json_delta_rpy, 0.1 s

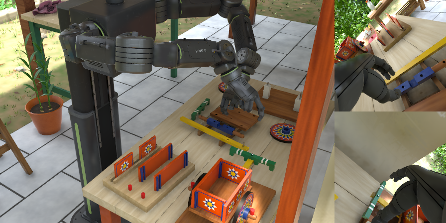R 568 -17 235, 0 0 -100, 100 0 0, 81, tips 13 -11 103, 20 89 104, 5 90 105, -9 33 56, -18 32 50. L 440 151 110, 0 0 -100, 5 100 0, 30, tips 13 -18 104, 20 -61 105, 5 -61 105, -8 -34 55, -18 -33 50. Base. Camera 919 -978 872, -47 70 -54, 83 55 0

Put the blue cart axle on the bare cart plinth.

{"left": {"position": {"x": -0.3, "y": -1.1, "z": -5.4}, "rotation": {"roll": 0.0, "pitch": 0.0, "yaw": -0.5}, "grip": 0.38}}
